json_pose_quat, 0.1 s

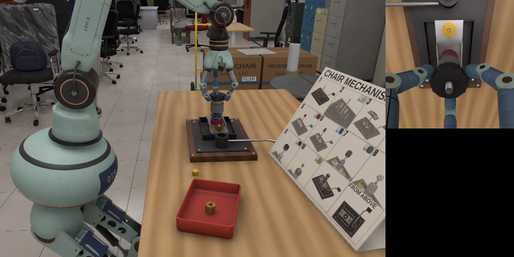R 381 121 990, 0 1 -100, -95 32 1, 49, tips 0 -34 147, 29 16 146, -26 16 147. Base. Camera 454 -907 1304, -14 91 -39, 99 15 0
{"arm": {"position": [0.381, 0.121, 0.990], "rotation": [0.002, -0.581, 0.814, 0.006], "gripper": 0.049, "thumb": [0.000, -0.034, 0.147], "index": [0.029, 0.016, 0.146], "middle": [-0.026, 0.016, 0.147]}, "base": [0.000, 0.000, 0.000]}

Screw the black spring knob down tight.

{"arm": {"position": [0.381, 0.120, 0.989], "rotation": [-0.001, -0.351, 0.936, 0.004], "gripper": 0.031, "thumb": [0.000, -0.013, 0.140], "index": [0.004, 0.002, 0.135], "middle": [-0.004, 0.002, 0.136]}}
